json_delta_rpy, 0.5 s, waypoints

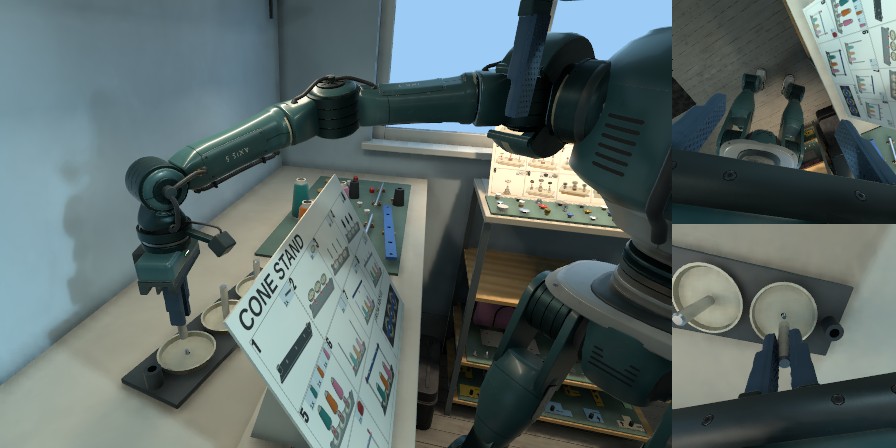R 578 -406 917, 0 -1 -100, 56 83 -1, 12. L 352 -9 1257, 0 0 -100, 0 -100 0, 110. Base. Camera 667 113 1295, -53 -73 -42, -82 58 3

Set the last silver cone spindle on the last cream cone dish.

{"right": {"position": {"x": 0.0, "y": 0.0, "z": -4.0}, "rotation": {"roll": 0.0, "pitch": 0.0, "yaw": 5.8}, "grip": 0.00}, "left": {"position": {"x": 0.1, "y": 0.0, "z": -0.5}}, "base": {"forward": -0.3, "left": -0.2, "turn_left": 0.0}}
